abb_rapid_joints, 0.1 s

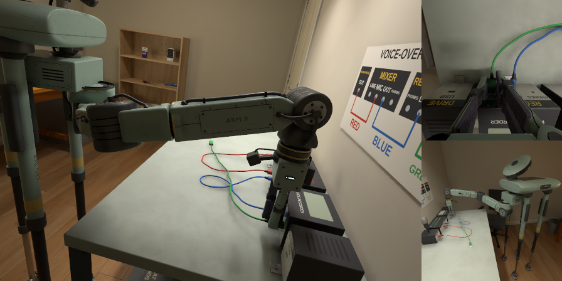R joints 67 104 -81 65 99 -104 14, 740 -345 58, -1 0 -100, 25 97 0, 16. Torso joints 563. Base. Camera 532 -769 381, 10 93 -36, 99 -5 14
MoveAbsJ [67.2,104.0,-81.5,64.6,99.4,-103.8,14.2], vmax, fine, tool0;
g_MoveTo 16.1;
Set_torso [563.0];
Set_base [0.0,0.0,0.0];

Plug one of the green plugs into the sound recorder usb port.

MoveAbsJ [67.5,104.4,-82.2,65.1,100.1,-103.0,14.5], vmax, fine, tool0;
g_MoveTo 0.0;
Set_torso [564.3];
Set_base [0.1,-0.1,0.0];
